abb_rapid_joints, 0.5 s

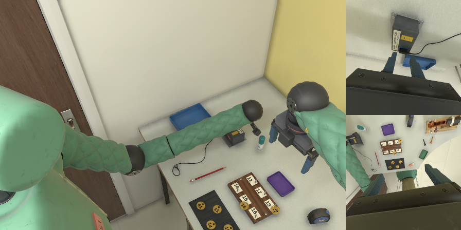R joints 85 38 -81 115 -91 97 -103, 680 -74 487, 0 0 -100, 0 -100 0, 110. L joints 27 12 -17 82 -13 -107 92, 839 325 114, 5 50 -86, -100 10 0, 36. Torso joints 923. Camera 192 -362 1242, 30 59 -75, 85 -52 -7
T_ROB_R: MoveAbsJ [85.4,38.1,-81.2,115.3,-91.2,96.8,-103.1], vmax, fine, tool0;
T_ROB_R: g_MoveTo 110.0;
T_ROB_L: MoveAbsJ [26.7,11.8,-17.4,81.8,-12.7,-106.8,91.5], vmax, fine, tool0;
T_ROB_L: g_MoveTo 36.0;
Set_torso [923.1];

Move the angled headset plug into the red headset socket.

T_ROB_L: MoveAbsJ [26.5,12.0,-17.1,80.5,-12.6,-105.2,91.6], vmax, fine, tool0;
